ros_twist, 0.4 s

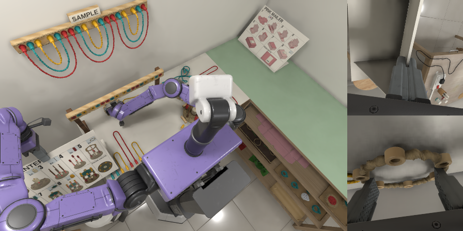R 612 104 28, 69 -1 -72, 2 100 0, 84. L 384 466 310, -45 2 -89, -89 3 45, 3. Base. Camera -25 215 1096, 31 -33 -89, -59 -80 9

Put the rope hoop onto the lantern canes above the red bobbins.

right_twist: {linear: {x: -0.179, y: -0.059, z: 0.034}, angular: {x: 0.00, y: 0.00, z: 0.00}}
right_gripper: {position: 0.090}
left_twist: {linear: {x: 0.000, y: 0.000, z: 0.000}, angular: {x: 0.00, y: 0.00, z: 0.00}}
left_gripper: {position: 0.000}
cmd_vel: {linear: {x: 0.000, y: 0.000}, angular: {z: 0.000}}
